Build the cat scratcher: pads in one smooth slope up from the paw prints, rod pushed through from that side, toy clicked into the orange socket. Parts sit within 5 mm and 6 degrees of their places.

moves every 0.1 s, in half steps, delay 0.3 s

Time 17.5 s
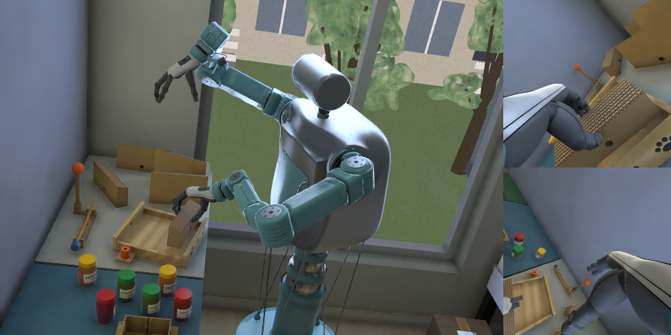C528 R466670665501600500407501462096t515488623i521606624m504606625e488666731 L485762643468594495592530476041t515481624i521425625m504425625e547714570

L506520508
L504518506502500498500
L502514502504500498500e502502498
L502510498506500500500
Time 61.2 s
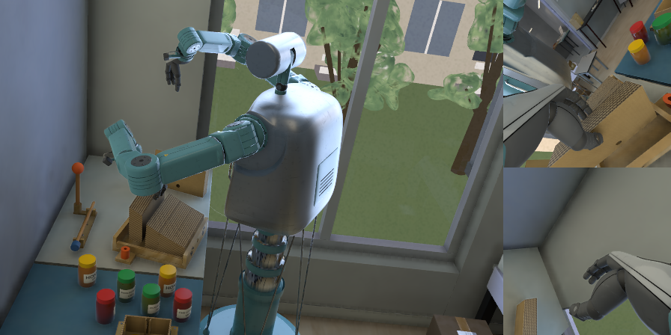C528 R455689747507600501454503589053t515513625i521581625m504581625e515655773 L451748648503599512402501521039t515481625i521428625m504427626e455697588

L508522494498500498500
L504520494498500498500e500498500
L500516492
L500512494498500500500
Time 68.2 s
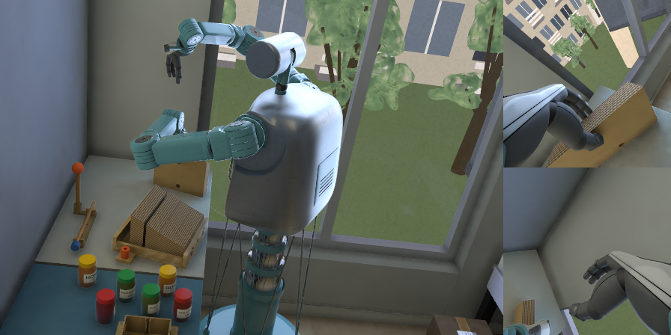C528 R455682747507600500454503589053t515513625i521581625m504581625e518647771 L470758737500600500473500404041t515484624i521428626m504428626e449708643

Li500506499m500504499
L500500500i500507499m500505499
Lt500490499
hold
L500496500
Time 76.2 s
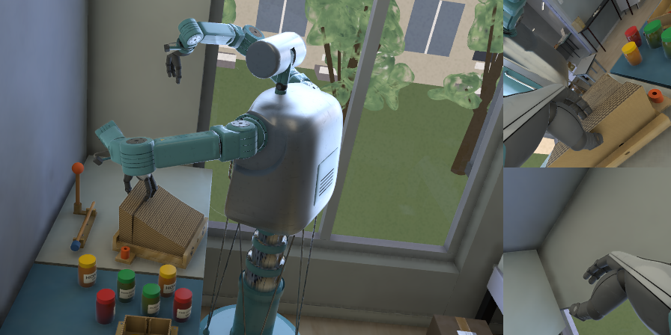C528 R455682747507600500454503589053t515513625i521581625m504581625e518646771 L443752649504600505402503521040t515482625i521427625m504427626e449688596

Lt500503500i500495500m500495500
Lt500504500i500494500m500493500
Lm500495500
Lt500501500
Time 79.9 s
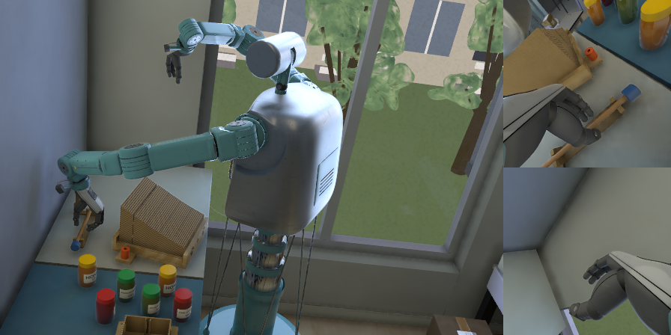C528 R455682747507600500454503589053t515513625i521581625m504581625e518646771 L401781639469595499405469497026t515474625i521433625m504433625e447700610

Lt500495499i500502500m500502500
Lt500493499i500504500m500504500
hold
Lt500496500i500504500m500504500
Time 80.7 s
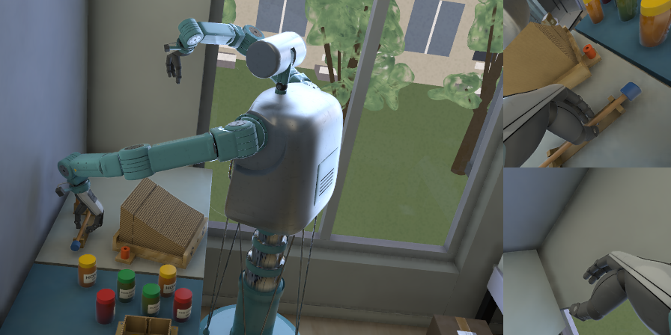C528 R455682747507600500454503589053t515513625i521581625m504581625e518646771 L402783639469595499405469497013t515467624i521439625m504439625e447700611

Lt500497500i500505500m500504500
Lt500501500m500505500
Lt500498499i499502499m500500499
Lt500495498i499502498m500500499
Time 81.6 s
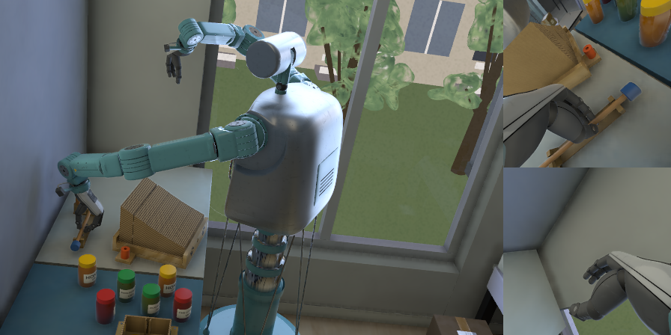C528 R455682747507600500454503589053t515513625i521581625m504581625e518646771 L401783639469595499405469497007t515464624i521443625m504442625e447700611

L500482500
L500460500
L500436500
L500420500
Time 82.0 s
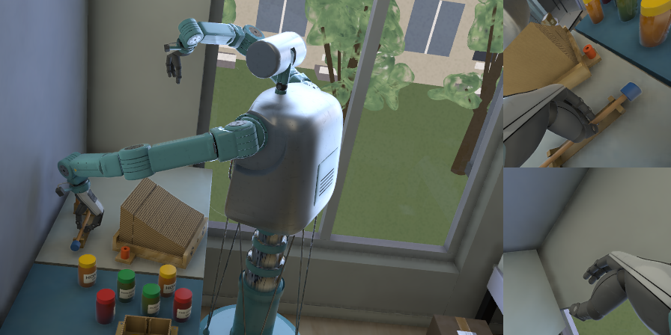C528 R455682747507600500454503589053t515513625i521581625m504581625e518646771 L402781639469595499405469497006t515465624i521443625m504443626e447699610

L500414500e497454476
L500420500
L500440500
L500460500
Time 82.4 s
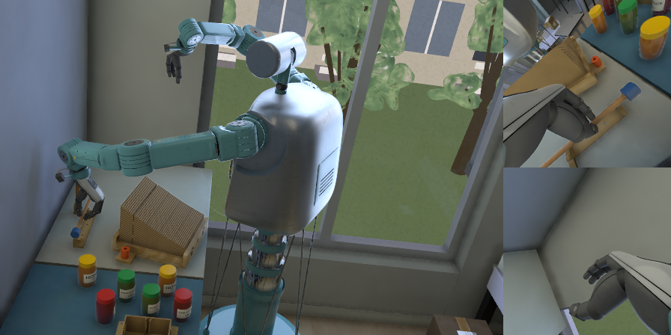C528 R455682747507600500454503589053t515513625i521581625m504581625e518646771 L402766639469595499405469497006t515465624i521443625m504443626e447691604

L500480500
hold
hold
hold
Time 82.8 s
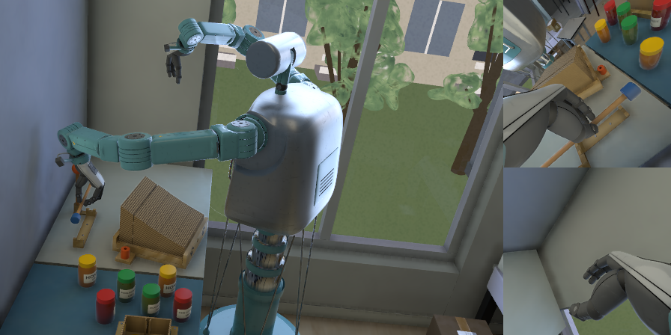C528 R455682747507600500454503589053t515513625i521581625m504581625e518646771 L402756639469595499405469497006t515465624i521443625m504443626e447687602

B500500502
B499500509
B497500518
B496500527
B495500535
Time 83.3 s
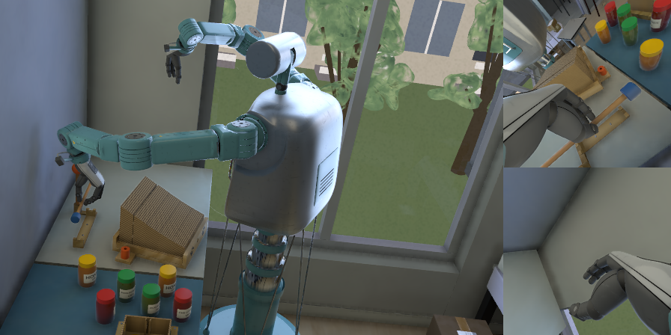C528 R454682746507600500453503588053t515513625i521581625m504581625e517646770 L402756638469595498405469496006t515465624i521443625m504443626e448687601

B494499544
B493499551
B492499558
B491499564
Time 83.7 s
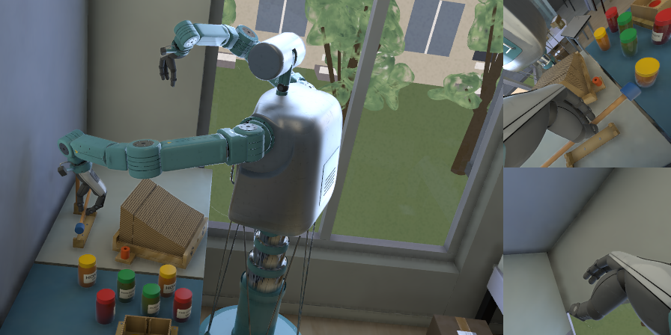C528 R449682733507600501444503583053t515513625i521581625m504581625e509646765 L409756620470595495406469486006t515465624i521443625m504443626e458687589

Lm500502498 B490499569
B489499572
B489499575
B489499578
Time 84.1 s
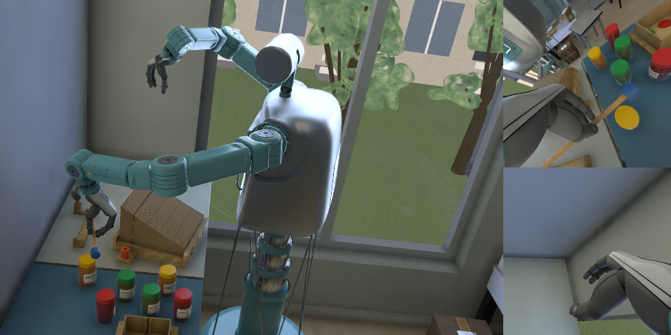C528 R443682706507600503427503568053t515513625i521581625m504581625e496646752 L429756586471595488411469465006t515465624i521443625m504443625e480687569

B489499579
B489499578
B490499577
B490499575
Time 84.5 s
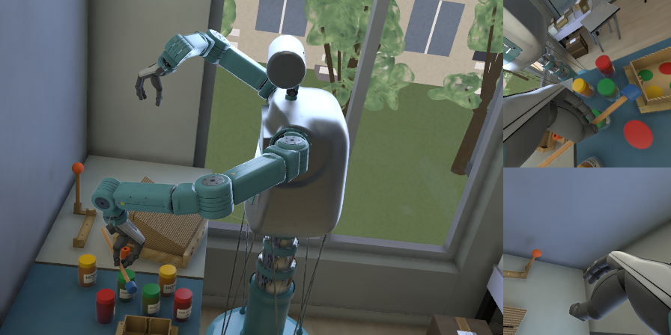C528 R443682675506600504413503548053t515513625i521581625m504581625e484646732 L459756556475595482422469445006t515465624i521443625m504443624e512687552

B490499571
B490499566
B491499561
B493499555
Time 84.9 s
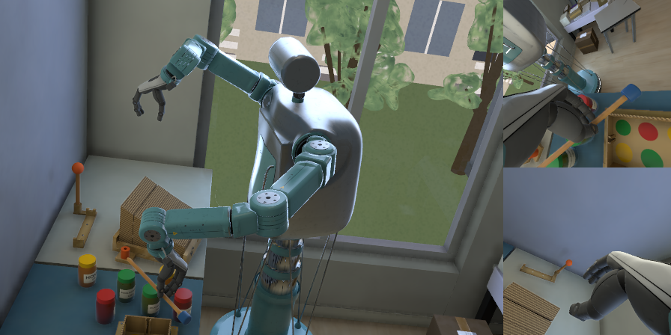C528 R450682647504600506404503527053t515513625i521581625m504581625e476646711 L492756534480595477437469429006t515465624i521443625m504443624e546687542

B494499547
R498500500 L498500500500500498500 B494499539
B495500531
B497500523
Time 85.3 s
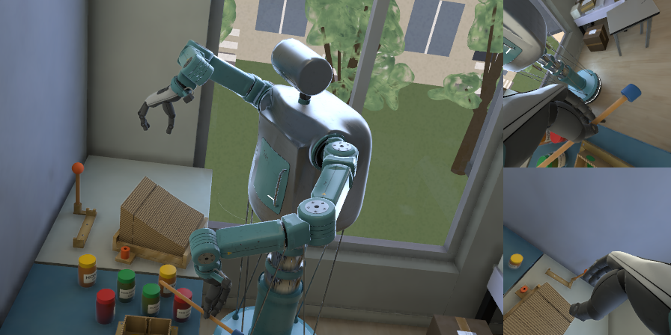C528 R458682630504600506401503513053t515513625i521581625m504581625e474646695 L516756525483595474448469420006t515465624i521443625m504443624e573687541

B499500514
hold
hold
hold
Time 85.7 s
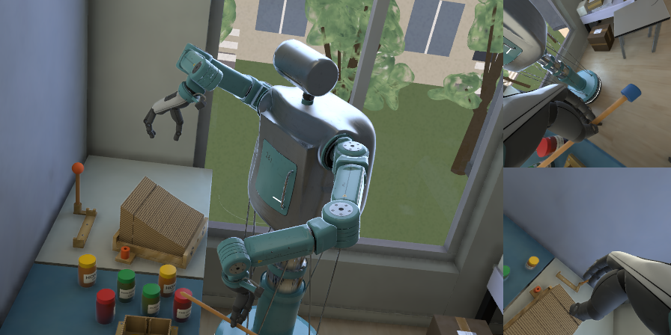C528 R463682622503600506400503505053t515513625i521581625m504581625e474646688 L529756522486595473454470416006t515465624i521443625m504443624e583687542

hold
hold
hold
R498502502500498500500t500502500i500499500m500499500 L500496500
R494512508498492502500t500506500i500495500m500495500e493498518 L500480504
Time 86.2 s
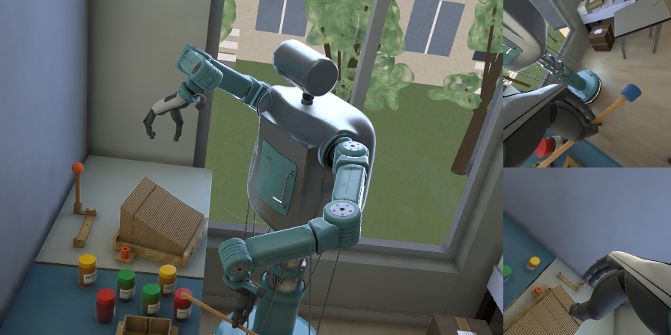C528 R463682622503600506400503505053t515513625i521581625m504581625e474646688 L529756522486595473454470416006t515465624i521443625m504443624e583687542

R488524514496484502500e483502534 L500460508
R481536525494476504500t500505500i500495500m500495500 L503448522502498498500
R473548533492468506500t500504500i500495500m500495500 L505448540504496498500
R471554537492464504500t500504500i500495500m500495500 L506468564504496496500
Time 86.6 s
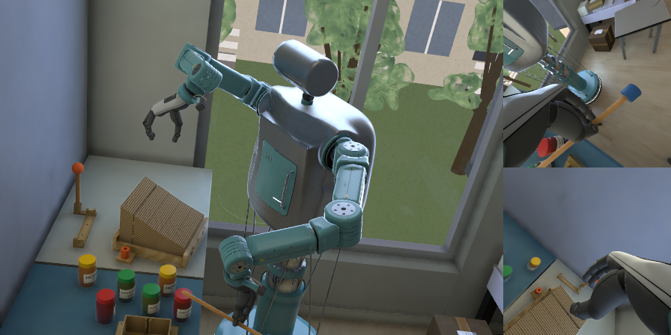C528 R461685624501600504400501497044t515518625i521576625m504576625e472647692 L529750523486595473454470416006t515465624i521443625m504443624e584686541

R471554537490464504500t500504500i500495500m500495500 L506490582506494496500
R471554535490464504500t500504500i500495500m500495500 L509510594508492496500
R471556537490462504500t500504500i500495500m500495500 L511522598508492496500
R471556537490462502500t500505500i500495500m500495500 L511526600508492496500e506508500
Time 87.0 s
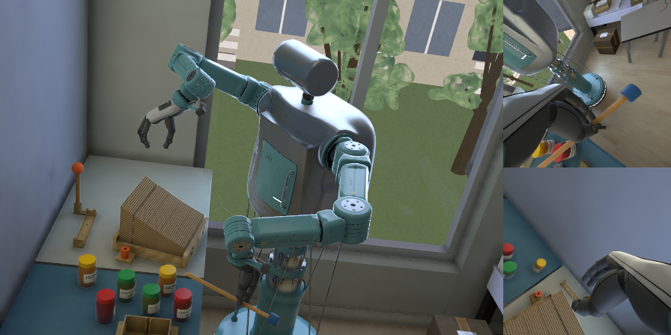C528 R455697631496600497404496471034t515522625i521571625m504571625e464654709 L530745537490596475457473414006t515465624i521443625m504443624e589683541

R469554537490464502500t500505500i500495500m500495500 L509526602508492494500e500506500
R469554537488464500500t500505500i500495500m500495500 L509526600508494496500m501501500
R469556537488464500500t500505500i500495500m500495500 L511526600510494496500
R469556537488464500500t499505500i500495500m500495500e516542578 L511524600510492496500
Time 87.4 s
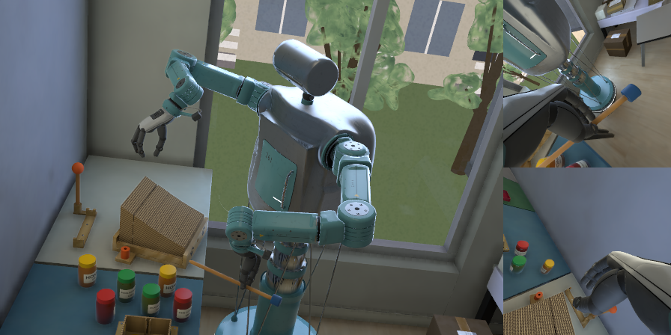C528 R449707638496599490414491450024t516526625i521565625m504565625e461665728 L533750556494598479461478411006t515465624i521443625m504443624e591685541

R469556535490462498500t499505500i500495500m500495500e520530571 L509526600508492496500
R467554535490462498500t500505500i500494500m500495500e520532557 L509526600508492496500
R467554535490464498500t500505500i500494500m500495500e519530549 L511526600510494496500
R467558535490464496500t500506500i500494500m500494500 L511526598510494496500
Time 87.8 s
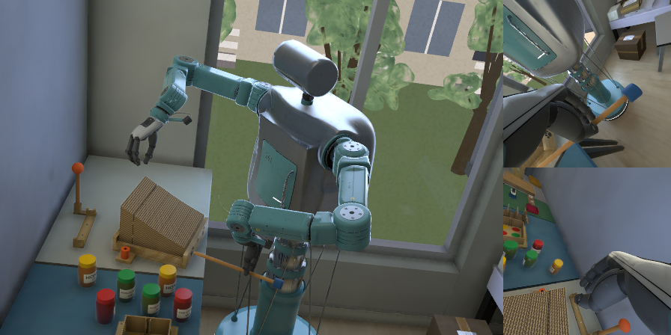C528 R442720646501598481433486427011t515533625i521559626m504559626e464675745 L535756581499599485466485407006t515465624i521443625m505443625e588689541

R467556535488462496500t500506500i500494500m500494500 L509524598508492496500
R469562533490466496500t500506500 L511526600508492496500
R471562529492470498500t500503499i500497499m500498499 L509526600508492498500
R481554519494478498500t500506498i500495498m500498499 L509524598510492498500e459530519
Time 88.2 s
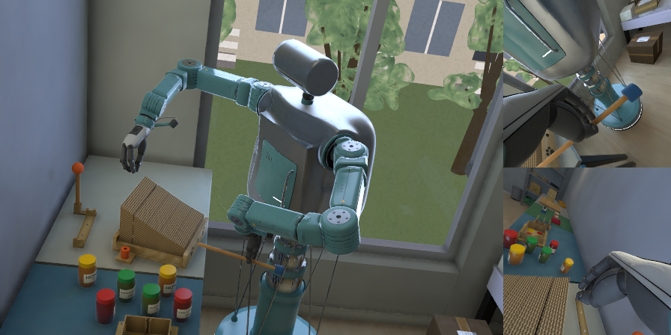C528 R436731652509596475452482414000t515538625i521553626m504553626e468681753 L537761599502599490470491405006t515465624i521443625m505443625e581694543

R488546512496484500500t501509497i499494498m500497499 L511524594510494498500
R490554510496488500500t501505499i500497499m500499500 L508524578506494498500
R490572510496488498500 L506528560506496498500
R492592508498490498500t500502499i500497499 L505540538
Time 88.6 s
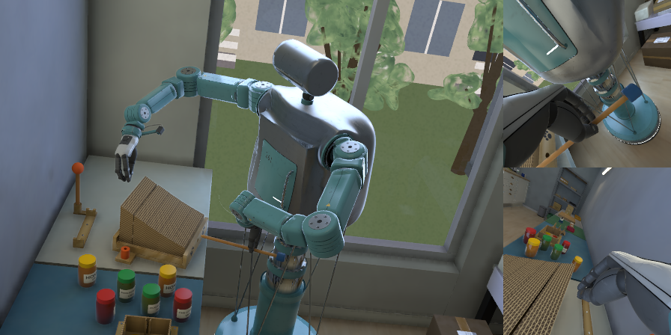C528 R431744657515595472467478408000t515542624i521551626m504549625e468689752 L540767623505600496475498403006t515465624i521443625m505443625e572701548

R494604506500492500500i500499500e499552472 L503550520502498500500
R498606504t501504499e503552470 L500548508
R500598502e505554470 L500540502
R500576500t501504499e507544476 L500522500
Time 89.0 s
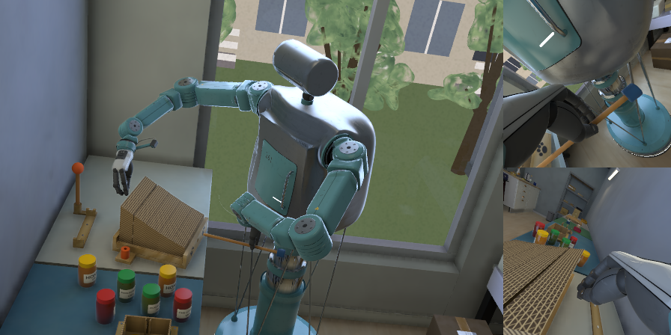C528 R430761659518594471473477407000t514540625i521549625m504549625e468699748 L541775630506600498477500403006t515465624i521443625m505443625e568708552

R500552500e505530482
R500524500 L500500498
R500508500500500500500
hold
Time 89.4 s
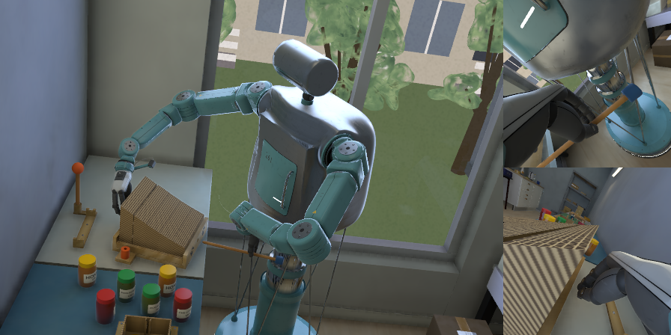C528 R430778659518594471473477407000t515541625i522551626m504550625e469708743 L541780630506600499477500403006t515465624i521443625m505443625e568711553

hold
hold
hold
hold
hold
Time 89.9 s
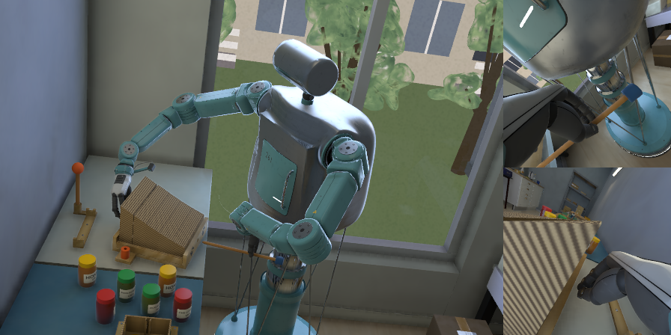C528 R430779659518594471473477407000t515541624i522551626m504550625e469709742 L541780630506600499477500403006t515465624i521443625m505443625e568711553

hold
Lt501495499
hold
hold
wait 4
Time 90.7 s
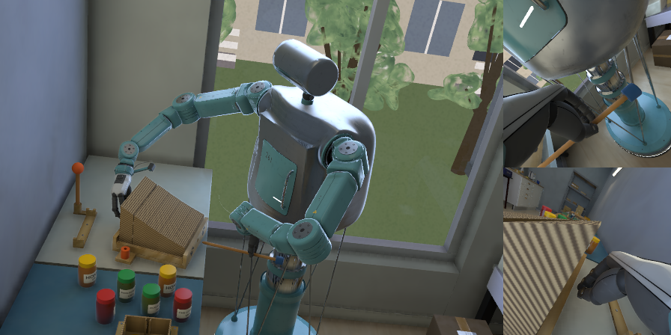C528 R430779659518594471473477407000t515541624i522551626m504550625e469709742 L541780630506600499477500403006t515464624i521443625m505443625e569711553

hold
L498500502500500502500
L496500502500498502500
L494500500502498502500
L494500500502498504500
L494500500500498504500
L494500502500498504500
L492500502500498502500
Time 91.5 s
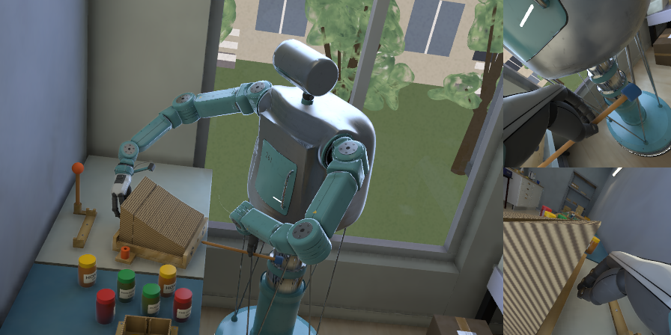C528 R430779659518594471473477407000t515541624i522551626m504550625e469709742 L540780630505600499478500402006t515464624i521443625m505443625e569711553

L492500502500498502500
L490500502
L488500502
L488500502
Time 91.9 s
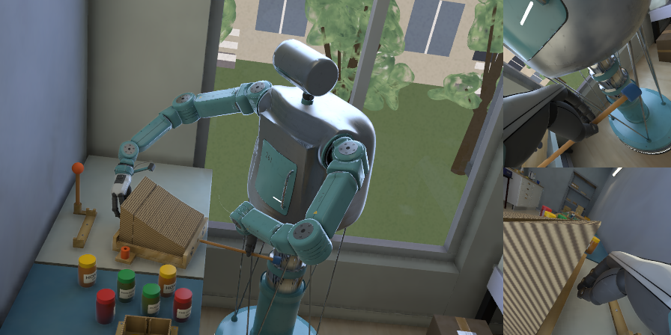C528 R430779659518594471473477407000t515541624i522551626m504550625e469709742 L538780631502600499480500402006t515464624i521443625m505443625e569711553

L488500502
L490500502
L490498502
Li500503499
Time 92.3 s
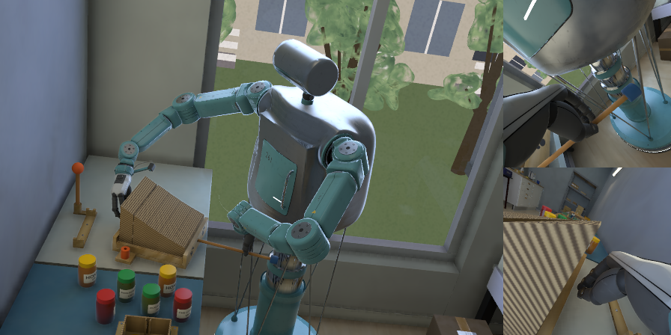C528 R430779659518594471473477407000t515541624i522551626m504550625e469709742 L536780631502600499480500402006t516464624i521443625m505443625e567711554

L498500500
Lt499502501i500499501m500501501
Lt499499501i500502501m500503501
Lm500504501
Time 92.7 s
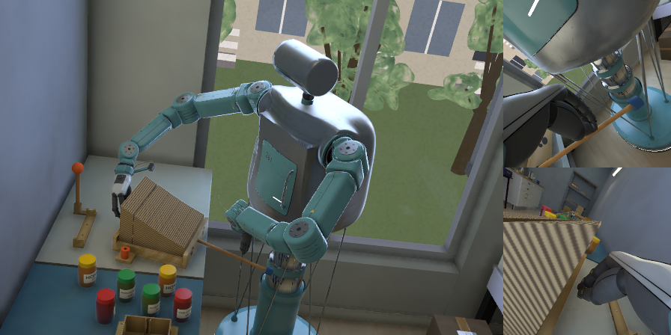C528 R430779659518594471473477407000t515541624i522551626m504550625e469709742 L534780632502600499480500402000t516460623i521446624m505444625e566711555

Lt500496500i500504500m500505500
Lt500499499i500502499m500501499
Lt500495499i500504499m500502499
hold
hold
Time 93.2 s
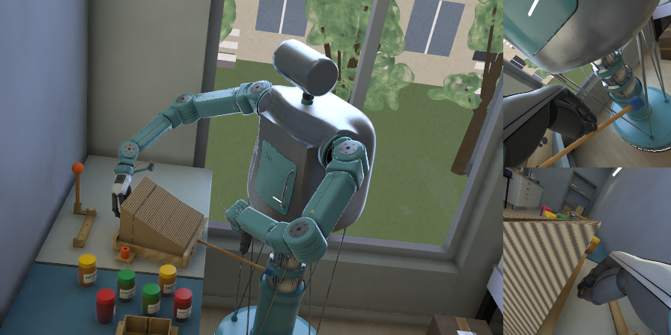C528 R430779659518594471473477407000t515541624i522551626m504550625e469709742 L534780632502600499480500402000t515459624i521448626m505448626e566711555

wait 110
Lt500500499i500499499m500497500
Lt500509500i500490501m499489501
Lt500515500i500485501m500485500
Lt500515500i500485500m500486500
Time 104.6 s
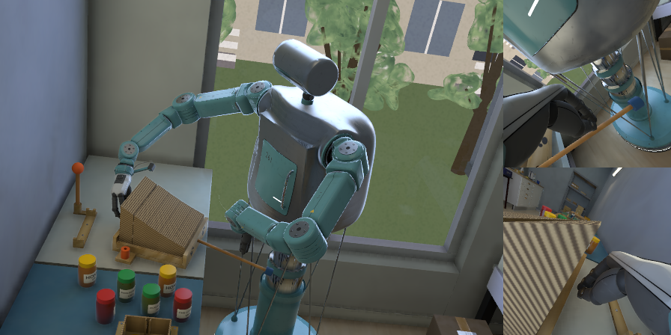C528 R430779659518594471473477407000t515541624i522551626m504550625e469709742 L534780632502600499480500402000t515458624i522448626m505449625e566711555

Lt500510500
hold
hold
hold
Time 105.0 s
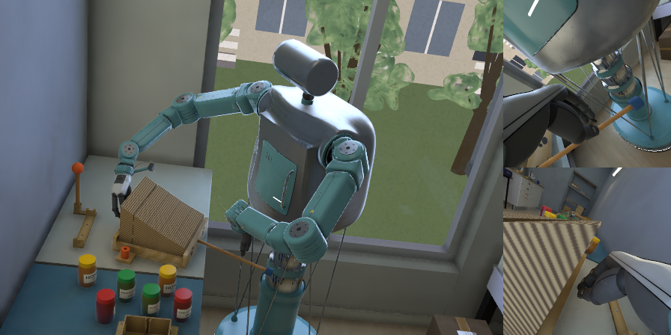C528 R430779659518594471473477407000t515541624i522551626m504550625e469709742 L534780632502600499480500402023t515472624i522434626m504434625e566711555

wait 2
L500502500500500504500
L502504502502500506500
L504506502502500508500
L504506502502498510500
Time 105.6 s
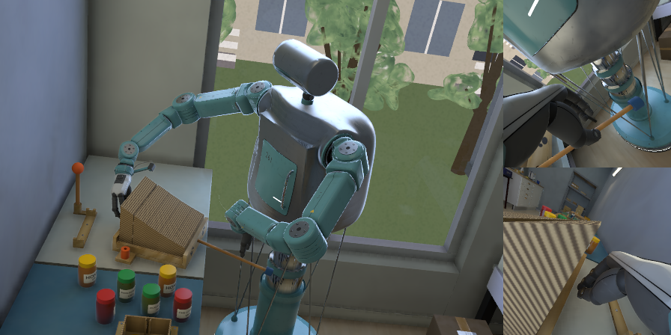C528 R430779659518594471473477407000t515541624i522551626m504550625e469709742 L534780632501600499480500402028t515475624i522431625m504432625e566711555

L504504502502498510500
L504504500502500508500
L504506500500500508500
L504506502500498508500
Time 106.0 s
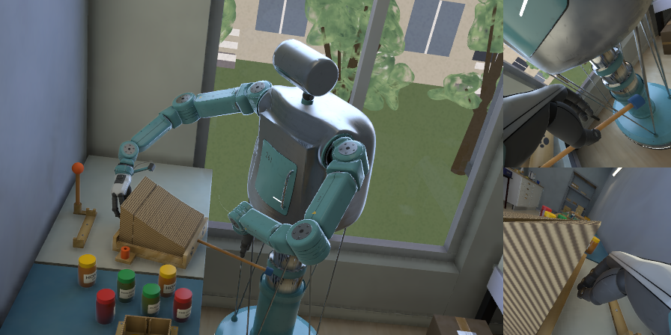C528 R430779659518594471473477407000t515541624i522551626m504550625e469709742 L535781632495600501481500402028t515475624i522431625m504432625e570712554

L504506502502498508500
L504506502502500510500
L502506502502500510500
L502506502502498508500
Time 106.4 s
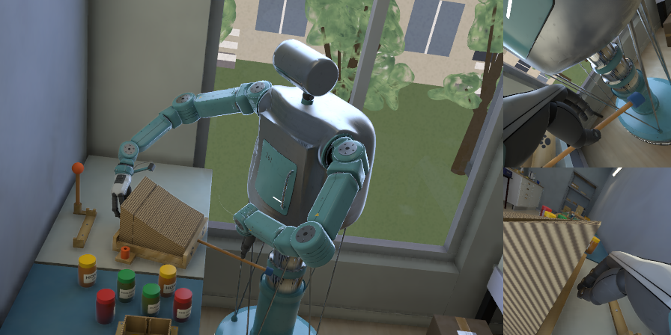C528 R430779659518594471473477407000t515541624i522551626m504550625e469709742 L535782632489599502481500402028t515475624i522431625m504432625e572713553

L504506502502498508500
L504506502502500510500
L502512500500500508500
L498520500500500504500
